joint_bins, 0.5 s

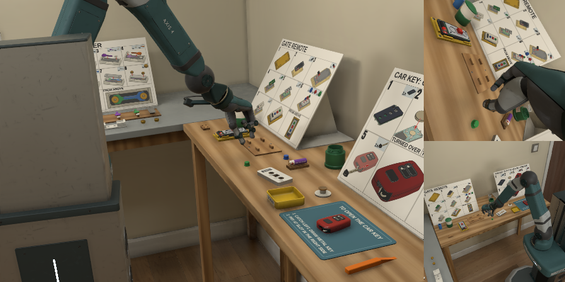R joints 66 21 127 -13 -15, 278 -472 67, -8 -22 -97, 59 -80 13, 14, tips 15 27 125, 15 68 126, 6 43 74. Torso joints 549. Base. Camera -1026 -207 514, 94 -12 -32, -15 -99 -7

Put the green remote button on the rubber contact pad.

141 116 151 118 68 37 128 128 128 128 128 128 128 128 128 128 128 128 128
